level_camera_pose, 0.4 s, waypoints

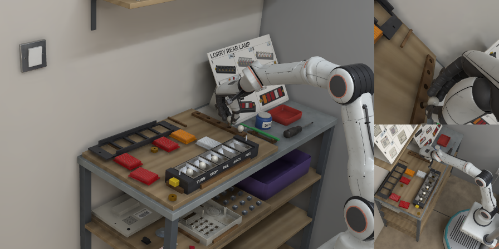R 227 895 1883, 18 95 27, -61 -11 78, 17, tips 21 48 177, 34 85 179, 9 86 179, -14 58 86, -31 57 78. Camera 969, 3 45 89, 100 -7 0
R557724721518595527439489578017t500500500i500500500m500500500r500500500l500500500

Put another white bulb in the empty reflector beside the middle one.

R548713684520595525446489583002t499504499i500499499m500497499
